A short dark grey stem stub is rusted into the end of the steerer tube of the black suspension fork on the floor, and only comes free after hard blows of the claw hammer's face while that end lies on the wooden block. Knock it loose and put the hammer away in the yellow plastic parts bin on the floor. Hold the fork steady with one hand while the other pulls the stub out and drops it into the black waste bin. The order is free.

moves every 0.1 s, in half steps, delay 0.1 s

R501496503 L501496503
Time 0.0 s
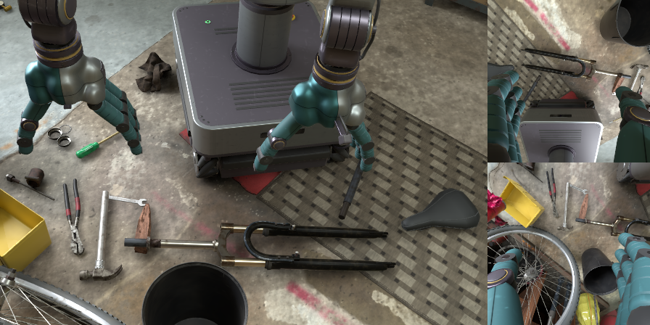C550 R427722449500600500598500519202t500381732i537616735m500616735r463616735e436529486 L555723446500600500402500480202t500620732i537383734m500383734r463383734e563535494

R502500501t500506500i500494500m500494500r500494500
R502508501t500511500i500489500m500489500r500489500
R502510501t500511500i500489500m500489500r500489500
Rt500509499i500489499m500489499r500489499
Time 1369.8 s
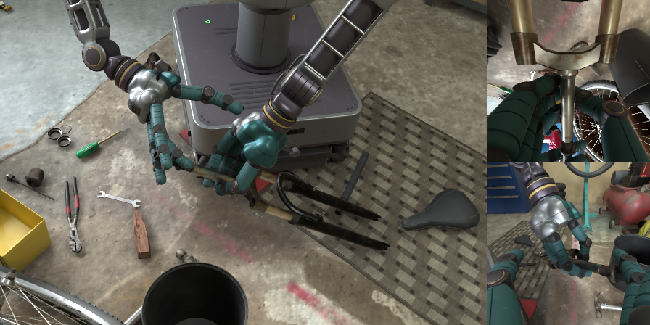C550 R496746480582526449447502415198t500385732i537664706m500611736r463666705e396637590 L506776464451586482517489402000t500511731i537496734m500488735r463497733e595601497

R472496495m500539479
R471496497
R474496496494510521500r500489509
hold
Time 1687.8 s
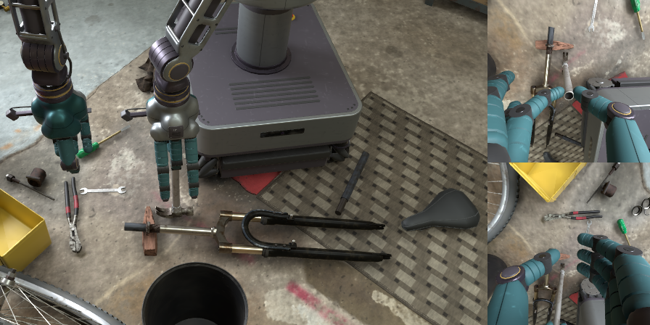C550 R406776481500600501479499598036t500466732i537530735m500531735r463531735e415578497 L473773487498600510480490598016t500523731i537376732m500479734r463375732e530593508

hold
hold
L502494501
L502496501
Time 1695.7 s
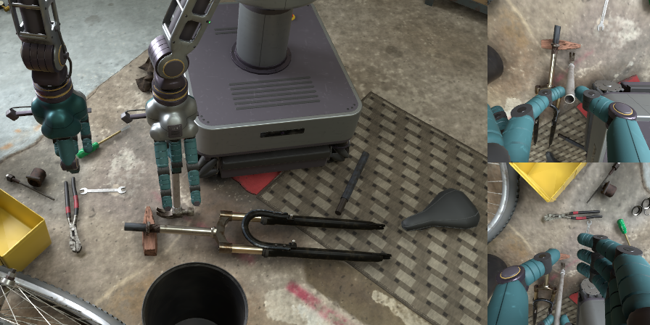C550 R406776481500600501479499598036t500466732i537530735m500531735r463531735e415578497 L473778487500600500479500598019t500528733i537336707m500480736r463343713e522594514

Lt500482492i500510508m500526487r500503502
Lt500481492i500510508m500527487r500510507
L502496501t500481492i500510508m500528487r500509507
Lt500481493i500510507r500505503
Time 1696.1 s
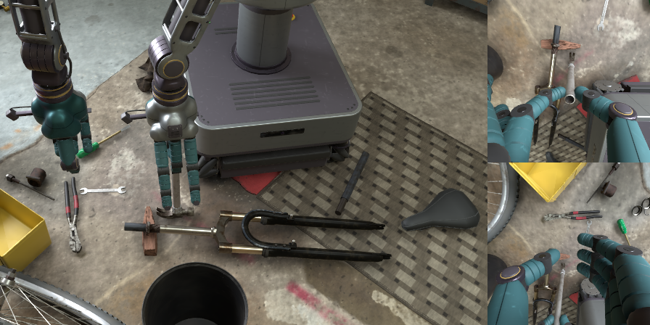C550 R406776481500600501479499598036t500466732i537530735m500531735r463531735e415578497 L473778487500600500479500598016t500526731i537346714m500482734r463353721e522594514

Li500511507r500501501
Li500511507r500501501
Li500511507r500505503
Li500511506r500502501
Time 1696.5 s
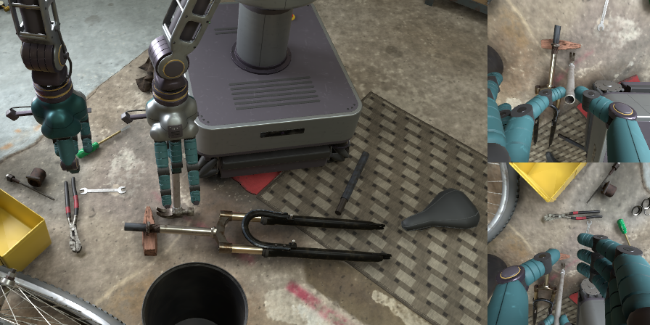C550 R406776481500600501479499598036t500466732i537530735m500531735r463531735e415578497 L473778487500600500479500598016t500526731i537359723m500482734r463356723e522594514

Lt500491497i500502501m500514495r500499499
Lt500500499i500494496m500501500r500492495
Lt500501500m500499500
Lt500501500m500499500
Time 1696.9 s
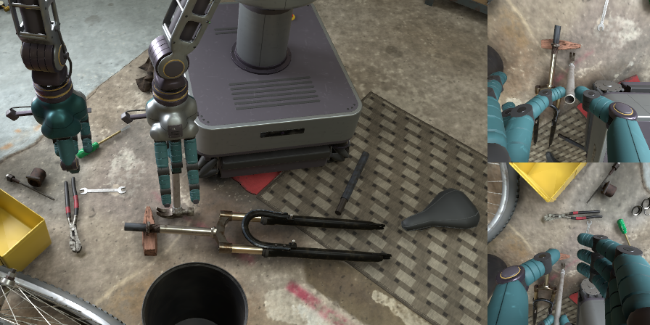C550 R406776481500600501479499598036t500466732i537530735m500531735r463531735e415578497 L473778487500600500479500598018t500527731i537361725m500481735r463361726e522594514

Lt500502500m500498500
Lt500502500m500498500
Lt500504499m500497499
hold
Lt500502500
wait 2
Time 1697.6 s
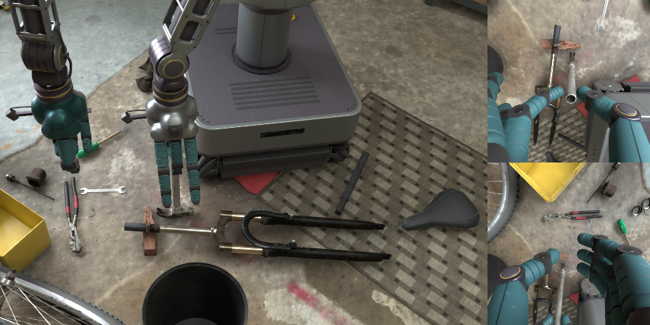C550 R406776481500600501479499598036t500466732i537530735m500531735r463531735e415578497 L473778487500600500479500598027t500532731i537358723m500476734r463356723e522594514

L503496503
L505496504t500496501i500478484m500504501r500480484
hold
Lt500496500
Lt500495500m500506500
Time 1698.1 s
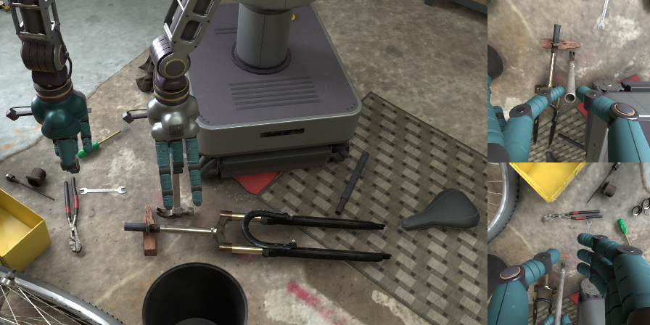C550 R406776481500600501479499598036t500466732i537530735m500531735r463531735e415578497 L474778487500600500479500598022t500529732i537339709m500479735r463339710e522594513

Lt500499500m500506500
Lt500496499m500506498
Lt500489496i500506506m500516493r500504503
Lt500482493i500510508m500525488r500509508
Lt500480492i500510508m500527487r500511509
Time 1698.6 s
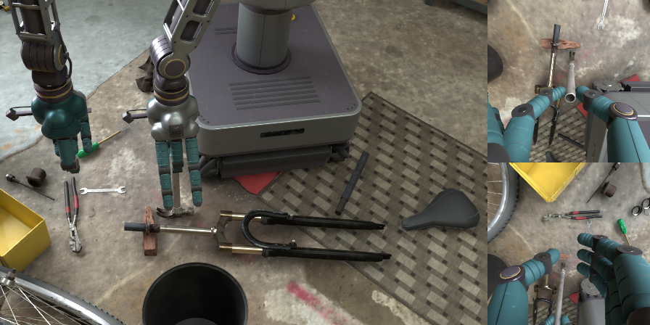C550 R406776481500600501479499598036t500466732i537530735m500531735r463531735e415578497 L474778487500600500479500598017t500528732i537338709m500483735r463339709e522594513

Lt500479492i500510508m500528487r500510508
Li500510507r500513510
Li500511507r500507505
Li500511507r500504502
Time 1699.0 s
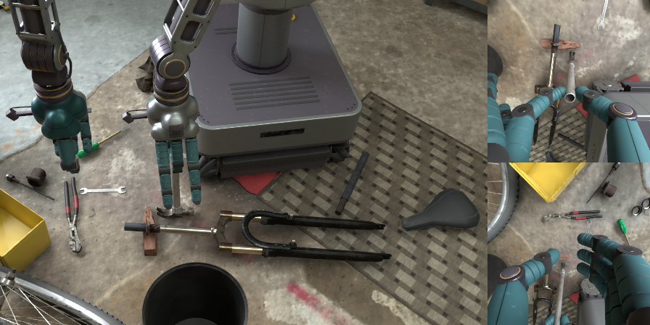C550 R406776481500600501479499598036t500466732i537530735m500531735r463531735e415578497 L474778487500600500479500598016t500526732i537352720m500483735r463355722e522594513

Lt500485495i500506504m500522491r500501501
Lt500495498i500498499m500508497r500499499
Lt500501500i500493496m500499500r500499500
Lt500501500m500499500r500499499
